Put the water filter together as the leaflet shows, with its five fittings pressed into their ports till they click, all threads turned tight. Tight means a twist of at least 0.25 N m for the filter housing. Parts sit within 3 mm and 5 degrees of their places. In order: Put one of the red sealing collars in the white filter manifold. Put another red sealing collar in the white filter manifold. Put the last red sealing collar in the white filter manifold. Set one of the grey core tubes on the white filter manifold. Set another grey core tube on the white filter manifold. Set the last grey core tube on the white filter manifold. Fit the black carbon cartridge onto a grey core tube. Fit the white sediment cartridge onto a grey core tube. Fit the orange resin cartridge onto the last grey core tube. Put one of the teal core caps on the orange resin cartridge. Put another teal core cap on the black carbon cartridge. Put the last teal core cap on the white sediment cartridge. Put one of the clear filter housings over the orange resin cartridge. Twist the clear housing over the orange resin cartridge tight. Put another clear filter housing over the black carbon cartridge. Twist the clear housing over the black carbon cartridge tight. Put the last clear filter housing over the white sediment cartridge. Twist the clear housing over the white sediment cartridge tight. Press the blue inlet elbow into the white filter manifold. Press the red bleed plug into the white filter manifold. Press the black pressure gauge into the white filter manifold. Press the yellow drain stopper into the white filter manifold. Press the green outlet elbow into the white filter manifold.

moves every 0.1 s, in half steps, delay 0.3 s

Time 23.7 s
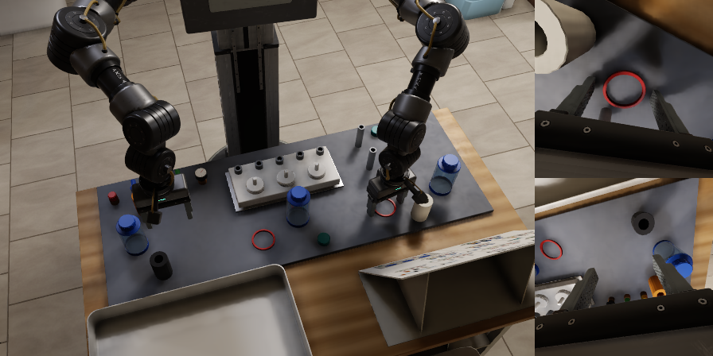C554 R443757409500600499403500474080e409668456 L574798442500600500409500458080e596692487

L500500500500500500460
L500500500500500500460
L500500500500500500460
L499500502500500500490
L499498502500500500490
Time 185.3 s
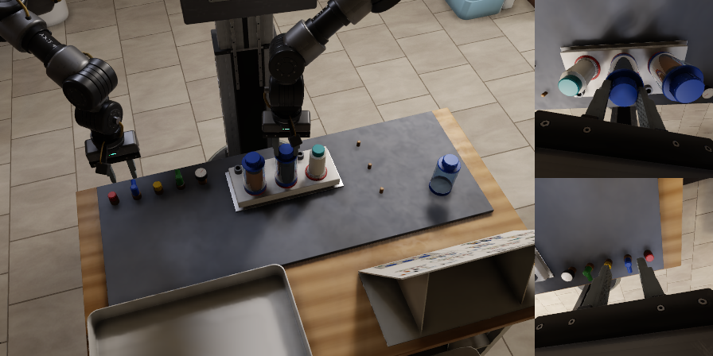C554 R413757439500600500403500474038e370660472 L510762460500600500401500511037e554653478

L500500500500618500500
L500500500500618500500e507506499
L500500500500618500500
L500500500500618500500e503502499
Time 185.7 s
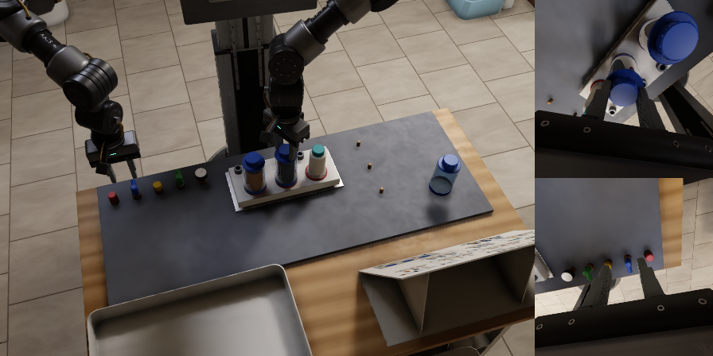C554 R413757439500600500403500474038e369660472 L510762460500600500438500578037e554652479

L500500500500618500500
L500500500500616500500e505504498
L500500500500616500500
L500500500500614500500
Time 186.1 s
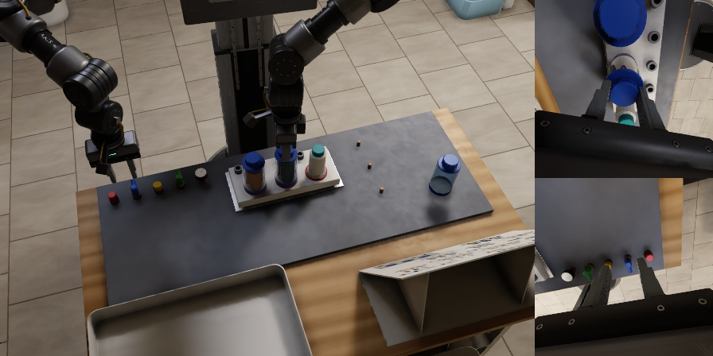C554 R413757439500600500403500474038e369660472 L510762460500600500521500598037e554652478

L500500500500598500500
L500500500500576500500
L500500500500542500500
L500500500500518500500
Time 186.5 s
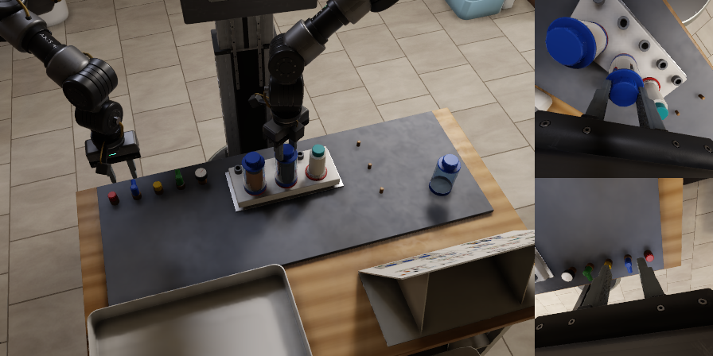C554 R413757439500600500403500474038e370660472 L510762460500600500583500556037e553651479

hold
hold
L500500500500490500510
L500500500500474500500
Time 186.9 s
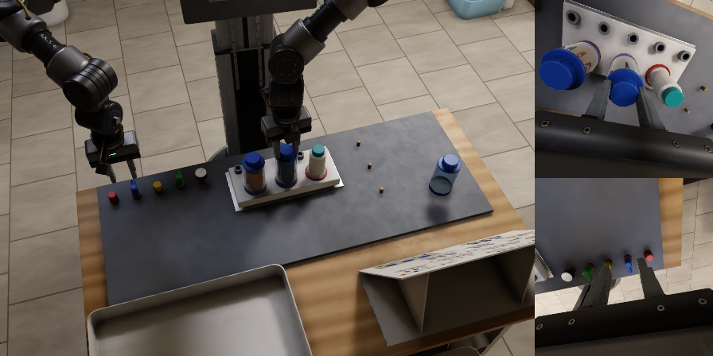C554 R413757439500600500403500474038e370660472 L510762460500600500595500532037e552650479

L500500500500440500500
L502500501500408500500
L502500501500386500500
L502500501500380500500
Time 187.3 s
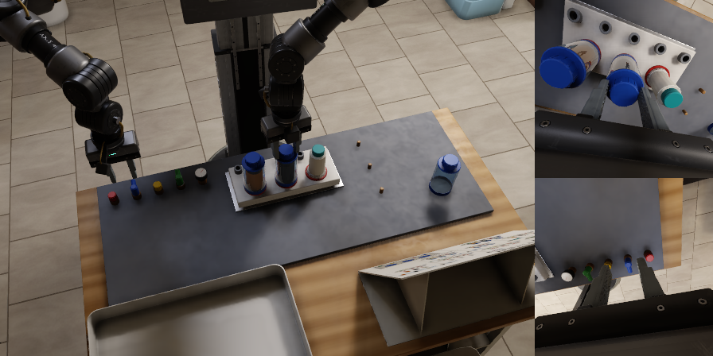C554 R413757439500600500403500474038e370660472 L510762460500600500592500539047e552650479

L501500498500382500500
L500500500500382500500
L500500500500382500500
L500500500500380500500
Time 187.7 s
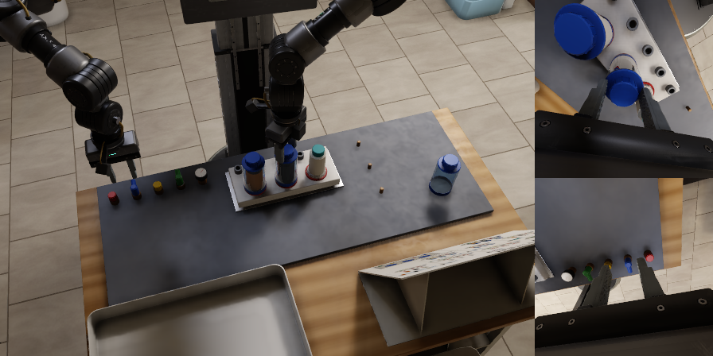C554 R413757439500600500403500474038e370660472 L510762460500600500538500593047e557656478

L500500500500382500500
L499500502500382500500
L500500500498382499500e508520497
L500500500500380500500
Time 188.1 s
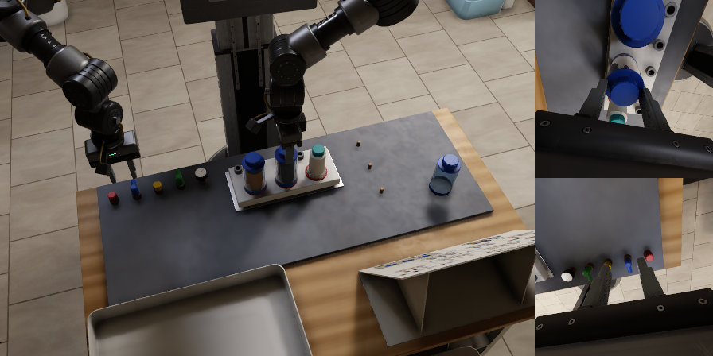C554 R413757439500600500403500474038e370660472 L510762460500600500461500592047e560662477

L500500500500380500500
L502502501500382500500
L500500500500382500500e500510500
L500500500500382500500e497498501
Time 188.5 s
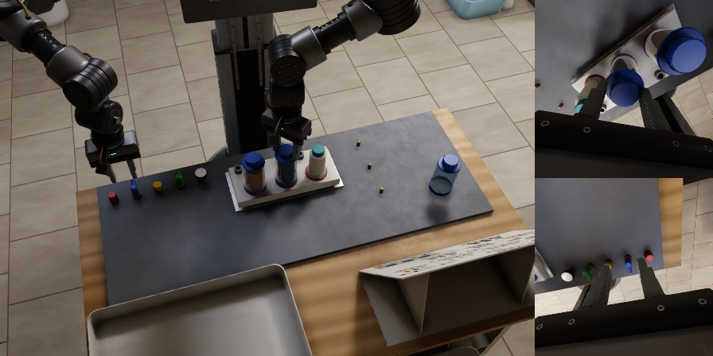C554 R413757439500600500403500474038e370659472 L510762460500600500407500536047e563666476

L499498502500382500500e497496501
L499498502500382500500e497496501
L500498500500380500500
L502500501500380500500e498500499
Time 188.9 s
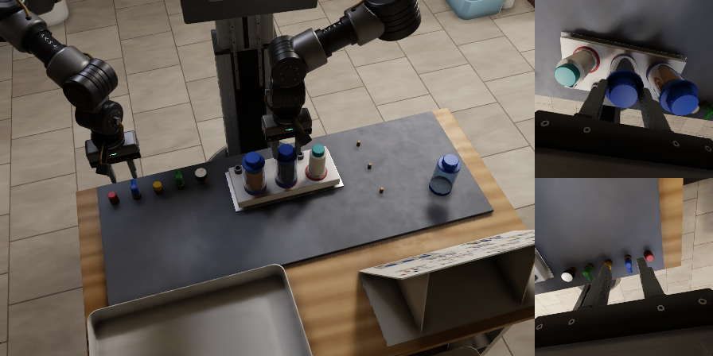C554 R413757439500600500403500474038e370660472 L510762460500600500405500468047e563668476

L502500501502380501500e498498499
L500502500500380500500e498498499
L500502500500382500500e497498501
L500498500500382500500
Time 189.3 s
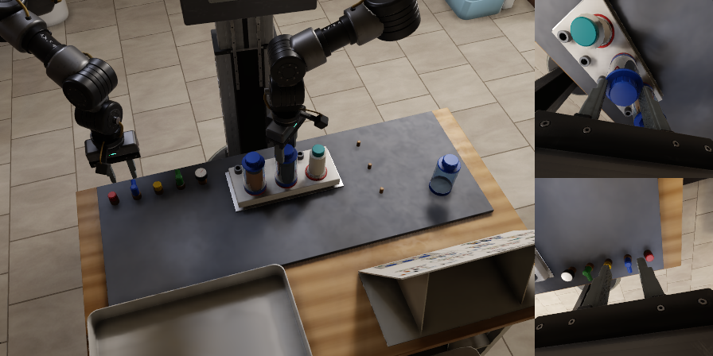C554 R413757439500600500403500474038e370659472 L510762460500600500465500406047e563667476

L500498500500382500500e500498500
L499500502502386501485e498498499
L500500500500410500500
L502500501500440500500
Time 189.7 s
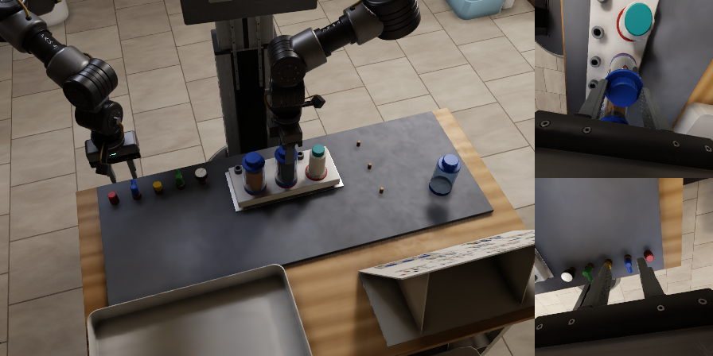C554 R413757439500600500403500474038e369660472 L510762460500600500534500406047e563668476

L500500500500478500500
L502500501500508500500
L500500500500552500500
L500500500500588500494e493478501
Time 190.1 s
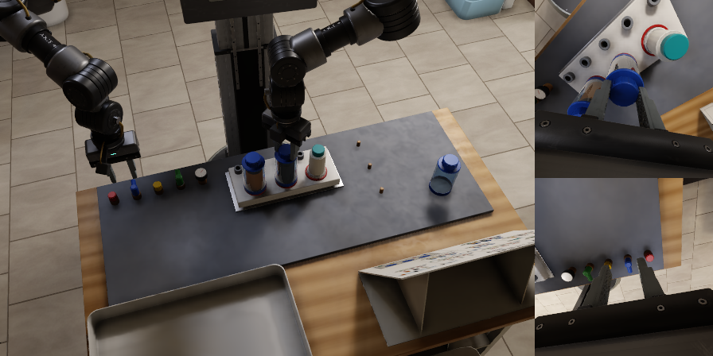C554 R413757439500600500403500474038e370660472 L510762460500600500583500445037e563669476

L500500500500608500500
L502500501500610500500
L502500501500612500500e488474503
L502500501500614500500
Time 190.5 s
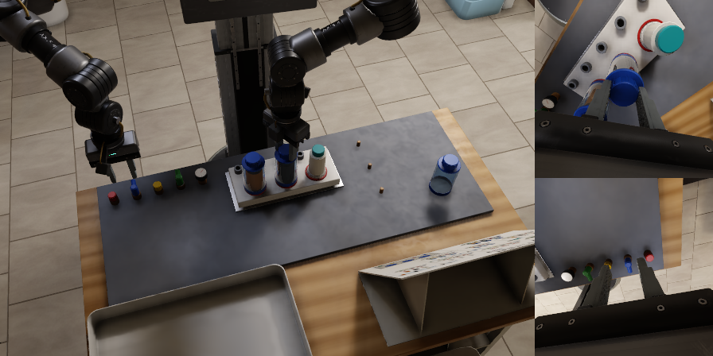C554 R413757439500600500403500474038e370660472 L510762460500600500563500423037e562667476

L502500501500612500500
L502500501500612500500
L500500500500612500500e483472504
L500500500500614500500
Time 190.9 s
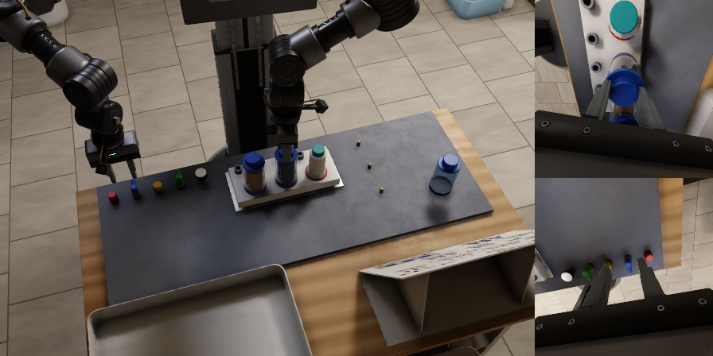C554 R413757439500600500403500474038e369660472 L510762460500600500484500401037e560661477

L501500498500612500500
L501498498498612499500
L501498498498612499500e480472506
L501498498498612499500e485480504
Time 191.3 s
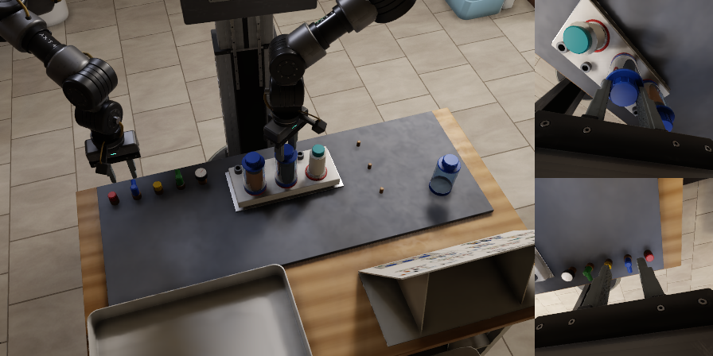C554 R413757439500600500403500474038e370660472 L510762460500600500421500439037e557656478

L501498498498612499500
L501498498500612500500e501500498
L501498498500614500500
L500498500500612500500e502498501
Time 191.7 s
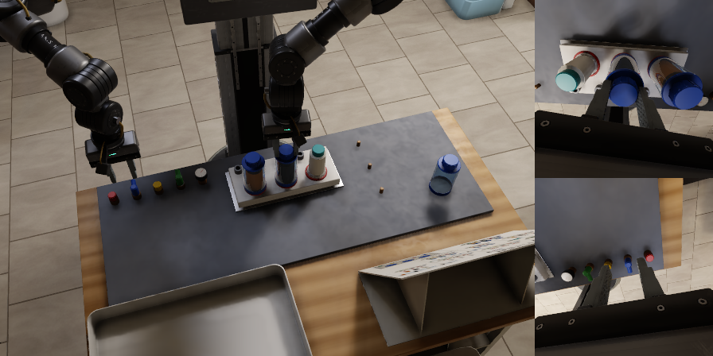C554 R413757439500600500403500474038e369660472 L510762460500600500400500508037e554653478

L500498500500612500500e504502502
L500498500500612500500
L500498500500612500500e504502500
L500498500500610500500
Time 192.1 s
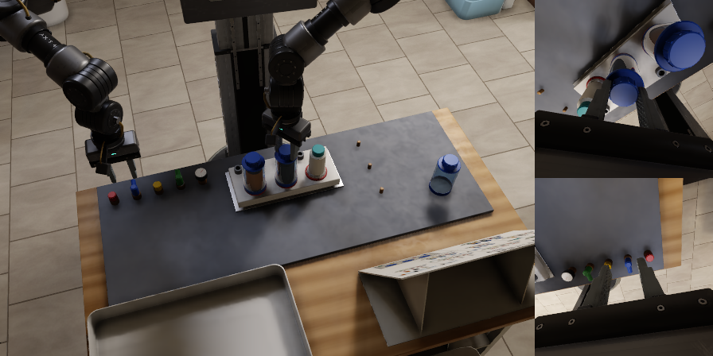C554 R413757439500600500403500474038e370660472 L510762460500600500426500568037e554653478

L500498500500594500500
L500498500500574500500e505502498
L500498500500554500500
L500498500500538500500
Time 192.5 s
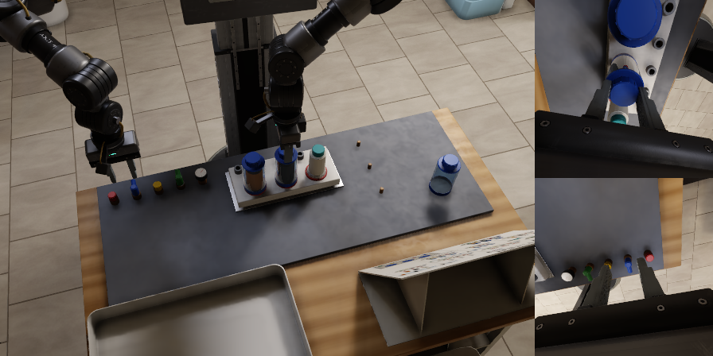C554 R413757439500600500403500474038e369660472 L510762460500600500500500600037e554652479

L500498500500522500500
hold
hold
hold
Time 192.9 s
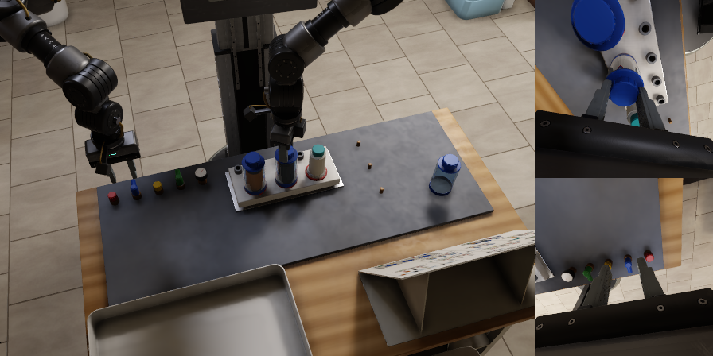C554 R413757439500600500403500474038e370660472 L510763460500600500534500594037e554653478

L500498500500510500500
L500498500500522500500
L500498500500546500500e502498501
L500498500500568500500e506504501
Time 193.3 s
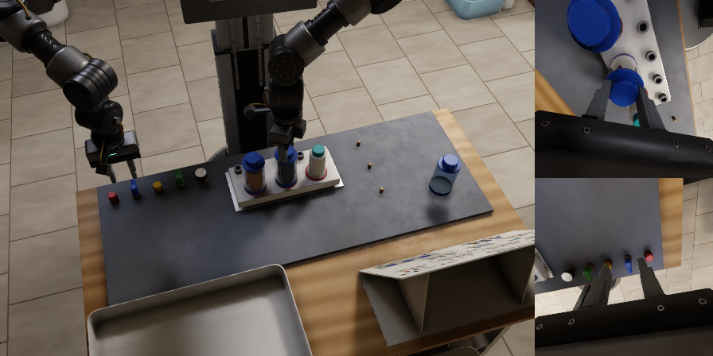C554 R413757439500600500403500474038e370660472 L510763460500600500537500593037e554653478

L500498500500562500500
L500498500500542500500
L500498500500520500504
hold
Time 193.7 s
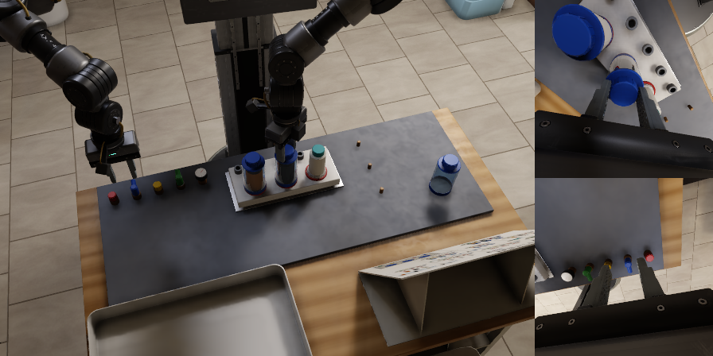C554 R413757439500600500403500474038e370660472 L510762460500600500562500578038e554653478

L500498500500504500500
L500498500500502500504
hold
hold
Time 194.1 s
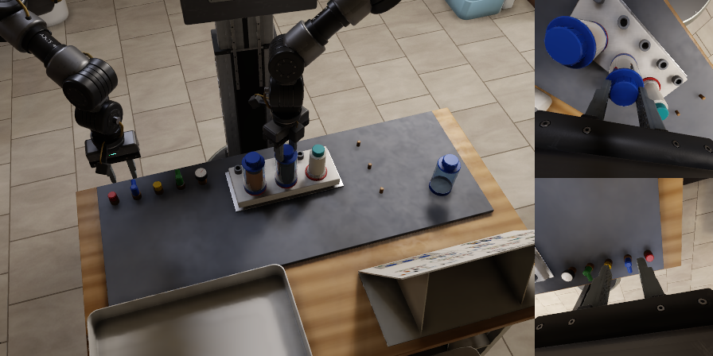C554 R413757439500600500403500474038e369660472 L510762460500600500571500570037e554653478

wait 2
L500498500500492500510
L500498500500478500500
L500498500500446500500
L499498502500418500500
L499500502499402502500
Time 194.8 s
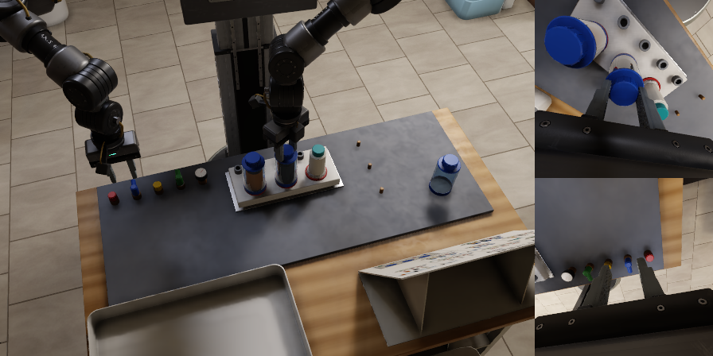C554 R413757439500600500403500474038e369660472 L510762460500600500568500573041e554653478

L502502501499398502500
L502502501500398500500
L500500500500398500500
L500498500500400500500
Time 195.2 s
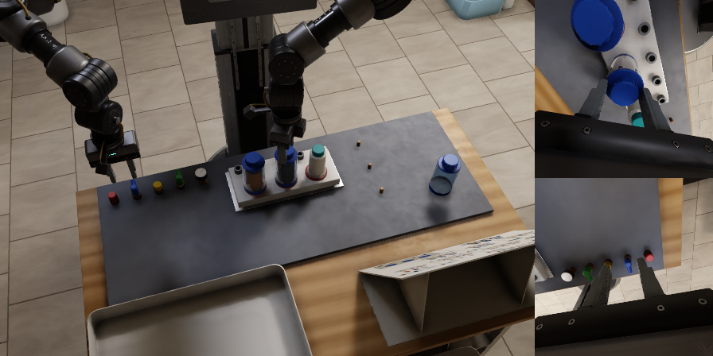C554 R413757439500600500403500474038e369660472 L510762460500600500524500597047e557656478

L500500500500400500500e508518497
L500500500500398500500
L500500500500402500483
L501500503500422500500
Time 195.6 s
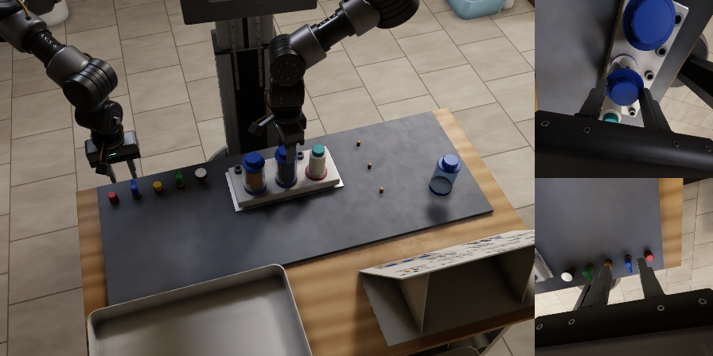C554 R413757439500600500403500474038e369660472 L510762460500600500458500591047e560661477

L502500501500446500500
L500500500500478500500
L500500500500508500500
L500500500500554500500
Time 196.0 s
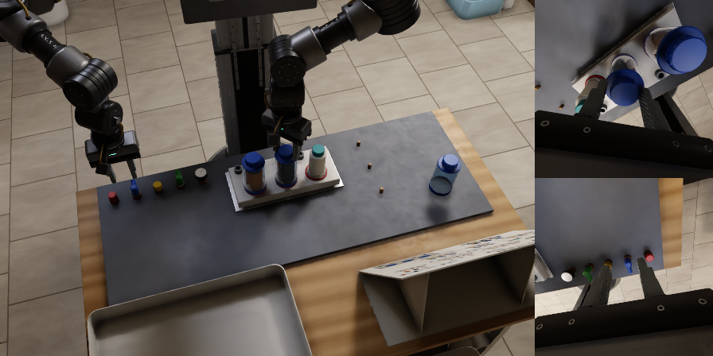C554 R413757439500600500403500474038e370660472 L510762460500600500413500549037e562665476

L500500500500590500492
L502500501500596500500e486474502
L502500501500580500500
L502500501500560500500
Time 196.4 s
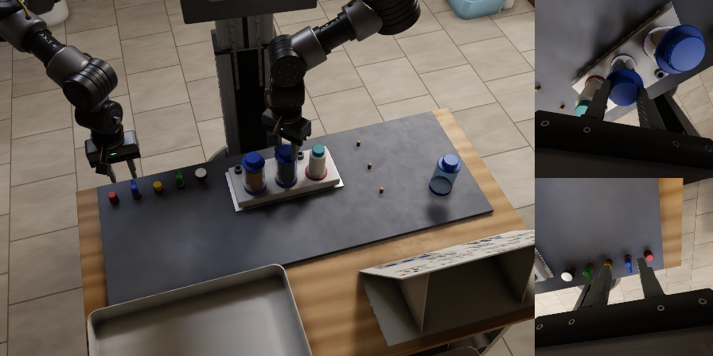C554 R413757439500600500403500474038e370660472 L510762460500600500428500569037e561664477

L500500500500544500500
L500500500500526500500
hold
L502500501500506500500
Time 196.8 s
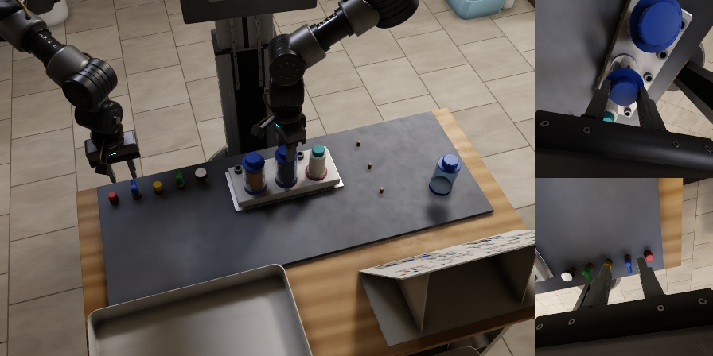C554 R413757439500600500403500474038e370660472 L510762460500600500462500593037e560660477

hold
hold
hold
L500500500500502500513
hold
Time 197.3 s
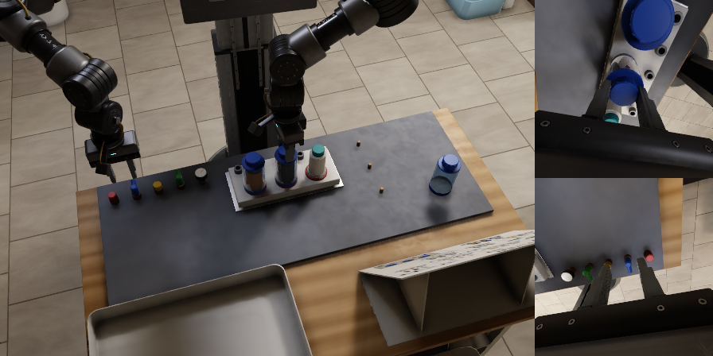C554 R413757439500600500403500474038e370660472 L510762460500600500467500594037e559660477

hold
hold
hold
hold
L511470500500496500500
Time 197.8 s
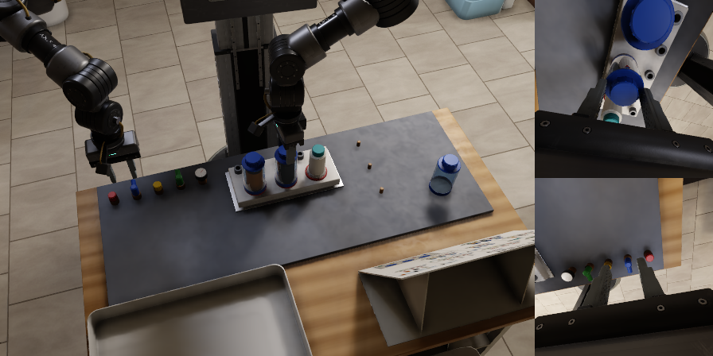C554 R413757439500600500403500474038e370660472 L510762460500600500467500595050e559660477

L529442499500490500508
L557430499500476500500
L583444499500466500500
L601462499500458500500
L606478498500458500500
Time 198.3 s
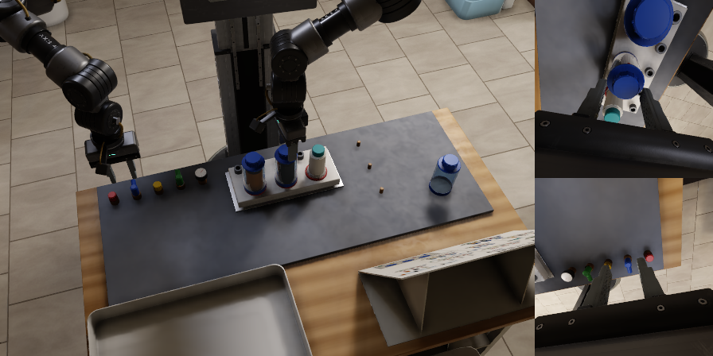C554 R413757439500600500403500474038e370660472 L512757460500600500465500594050e562656478

L604490498500458500500
L601498499500458500500e580498533
L600504500503458499500
L600506500503458499500
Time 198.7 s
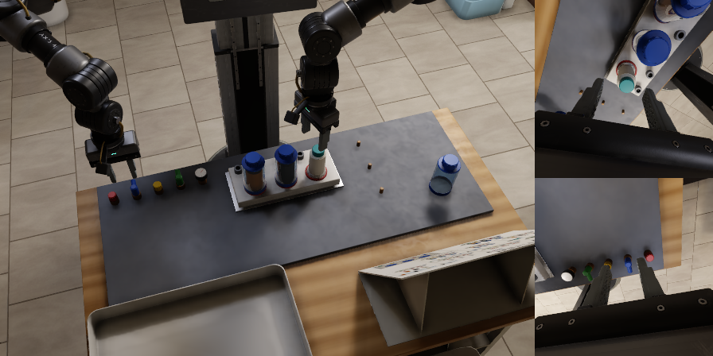C554 R413757439500600500403500474038e370660472 L532749459500600499440500580058e583651485

L603508499500458500500
L604512498498456499500
L604516498500456500500
L601518499500458500500
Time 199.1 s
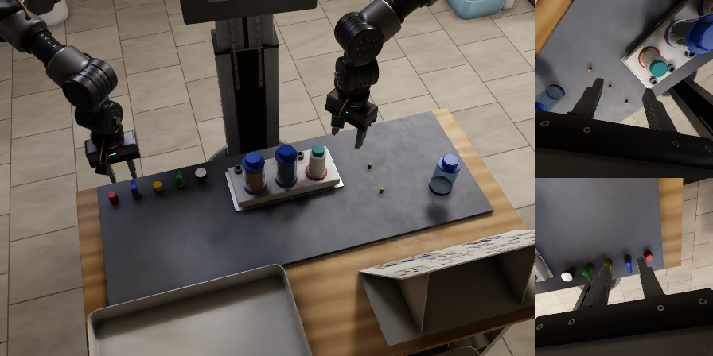C554 R413757439500600500403500474038e369660472 L549749459500600500422500563058e594652490

L601520499500458500500e555516539
L601520499501458498500e549514537
L601522499501458498500e545516537
L601524499500458500500
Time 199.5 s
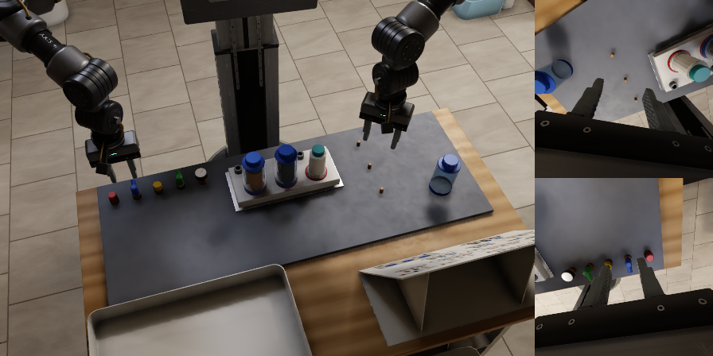C554 R413757439500600500403500474038e369660472 L569752459500600500407500538058e608655497

L601528499498458499500
L601526499498458499500
L598530500501460498500
L590530498500462500500e527538523
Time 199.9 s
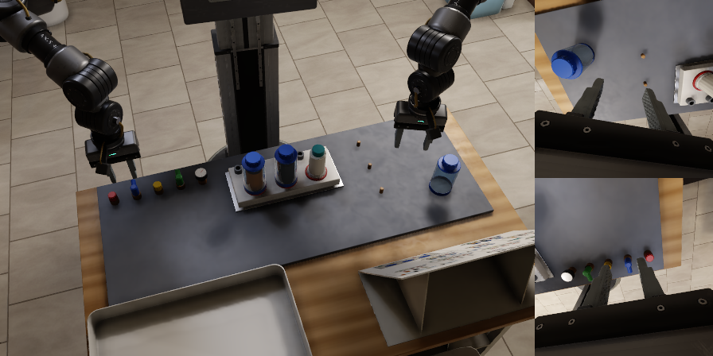C554 R413757439500600500403500474038e369660472 L588756458500600501401500510058e617659505

L571526498500470500500e521534518
L548520499498480499500
L524512500499490497500
hold
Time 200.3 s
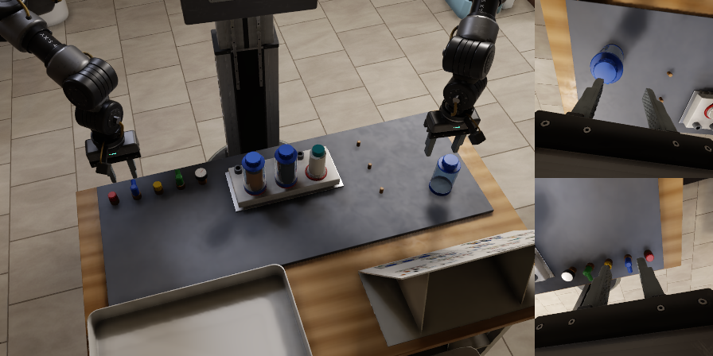C554 R413757439500600500403500474038e369660472 L609762458499600500402500480058e625667511

hold
hold
hold
L500520500
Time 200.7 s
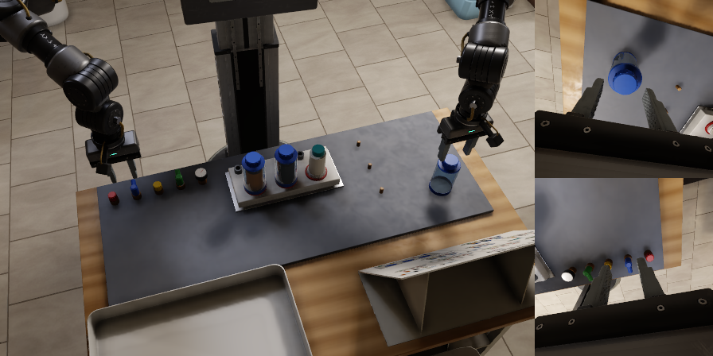C554 R413757439500600500403500474038e369660472 L614765458500600500404500473058e625668512

L498538499
L498542499
L498530499
L498516499
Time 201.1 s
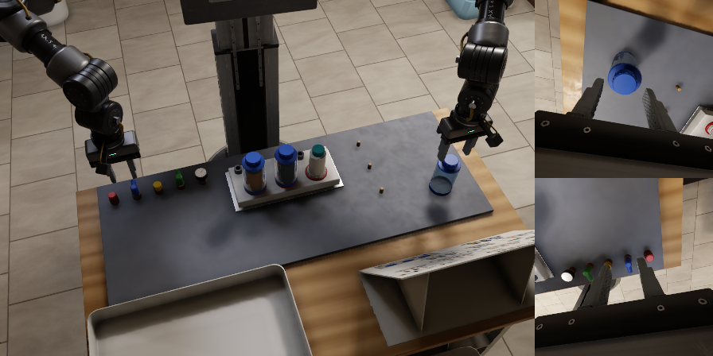C554 R413757439500600500403500474038e369660472 L614767458500600500404500474058e625670511

hold
hold
L499500502500500500460
L500500500500500500460
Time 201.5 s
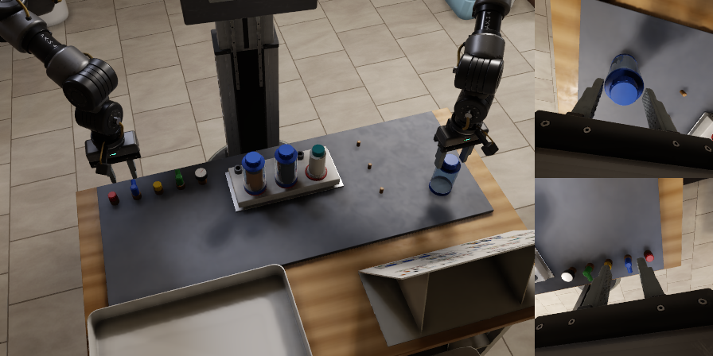C554 R413757439500600500403500474038e369660472 L614772458500600500404500474058e624673510

L502500501500500500460
L500500500500500500460
L499500502500500500490
L499500502500500500490
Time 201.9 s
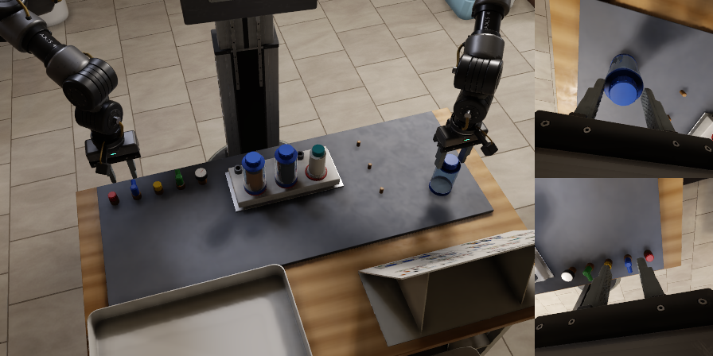C554 R413757439500600500403500474038e369660472 L613772458500600500404500474046e624673510

L500500500500500500490
hold
hold
hold
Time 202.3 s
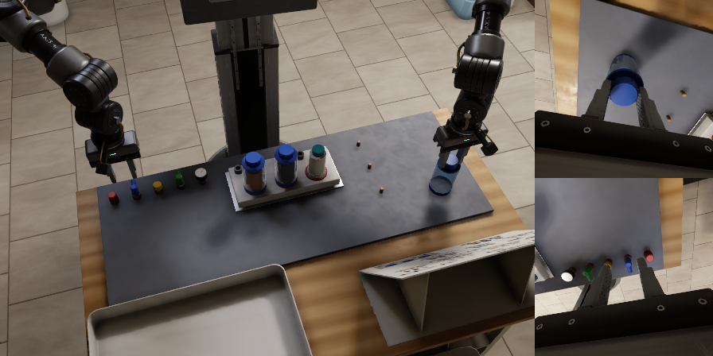C554 R413757439500600500403500474038e369660472 L613772458500600500404500474037e624673510

hold
L479476502500492500500
L456454505500482500500
L428438505500470500500
L413438510500464500500
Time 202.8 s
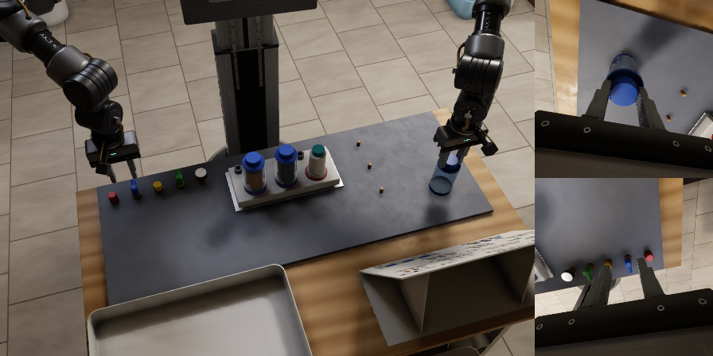C554 R413757439500600500403500474038e369660472 L613771458500600500404500472037e624672510

L402440509500460500500
L400444509502460501500
L403450508502458501500e467460470
L401450507501458503500e460450467
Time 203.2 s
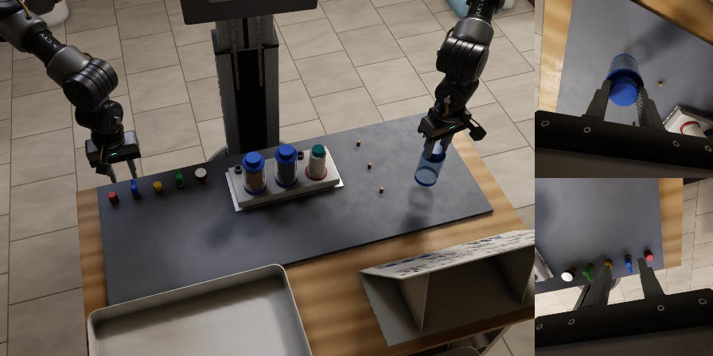C554 R413757439500600500403500474038e369660472 L597760459501600499413500451037e623667509

L402452509500458500500e455450467
L399454510500460500500e449452467
L401456511500458500500e445456465
L402458509502458501500e445462467
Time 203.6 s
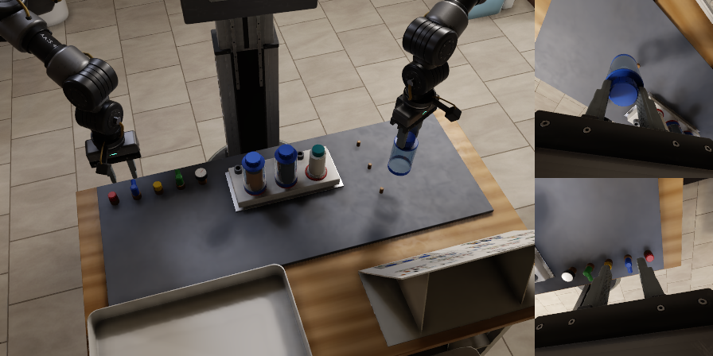C554 R413757439500600500403500474038e370660472 L581751460500600500427500432037e618661505

L402460509501458503500e443468466
L402462509500458500500e433458468
L402464509500458500500e430456469
L404468510500458500500e430468469
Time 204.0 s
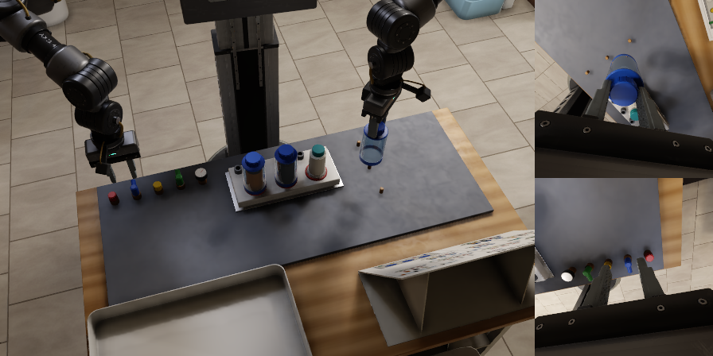C554 R413757439500600500403500474038e369660472 L559742463500600500452500412037e605651496

L406472509499460502500e434482471
L414480508500464500500e438490473
L434494506502472501500e449498477
L457504503502482501500
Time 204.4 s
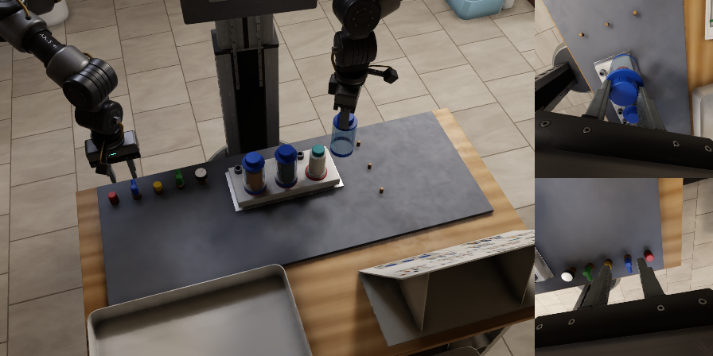C554 R413757439500600500403500474038e370660472 L543736464501600500474500403037e594645492

L479508502
hold
hold
hold
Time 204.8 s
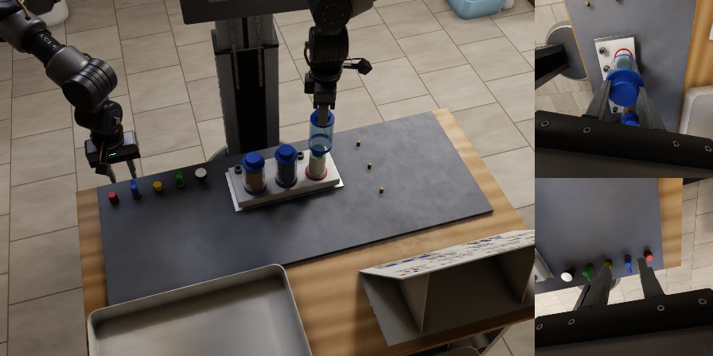C554 R413757439500600500403500474038e370660472 L531736465500600501491501400037e583645487

hold
L500520500
L500540500
L502556501
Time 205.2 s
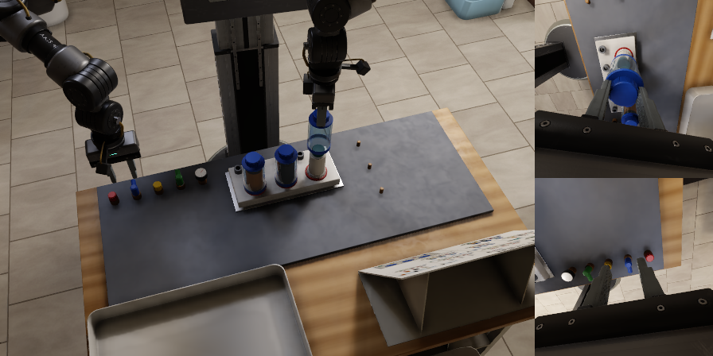C554 R413757439500600500403500474038e370660472 L531736465500600501491501400037e583645487

L502558501
L500560500
L499560502
L499558502
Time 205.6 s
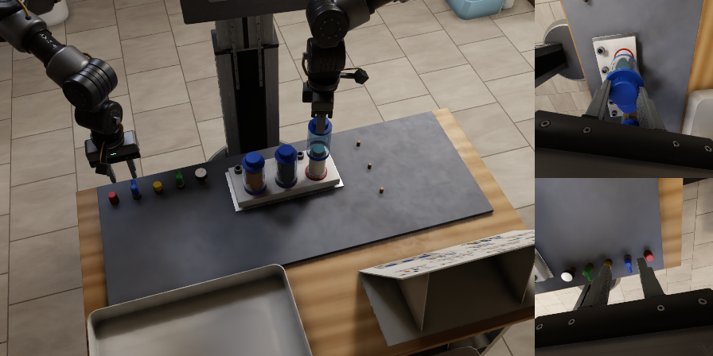C554 R413757439500600500403500474038e370660472 L531744465500600501491501400037e583649485

L499556502
L500544500e496526494
L502530501
L500512500
